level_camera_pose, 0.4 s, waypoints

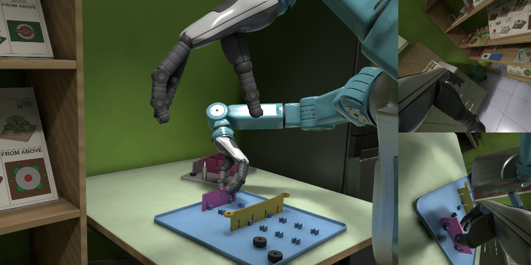R 84 351 1085, -32 87 -38, 71 -5 -70, 18, tips 15 30 125, 21 63 125, 5 63 125. L 15 63 493, 1 100 0, 95 -1 31, 96, tips 15 12 123, 21 -106 124, 4 -106 125. Base. Camera 400, 1 18 98, 100 -3 0
R521588521468587462571495430018t500500500i500500500m500500500 L504516373501600500595499531096t500500500i500500500m500500500 B500500500

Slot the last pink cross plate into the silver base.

R521590521468586461571495430018t500499500
